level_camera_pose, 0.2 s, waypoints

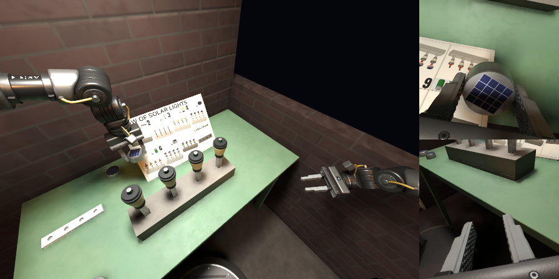R 391 562 302, -95 32 5, 2 -8 100, 35. L -293 465 380, 4 100 -2, -83 2 -56, 58. Base. Camera 660, 0 71 70, 100 0 0
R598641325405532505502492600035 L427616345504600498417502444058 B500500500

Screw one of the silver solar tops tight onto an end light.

R598640325 L440610346505600498428502431048
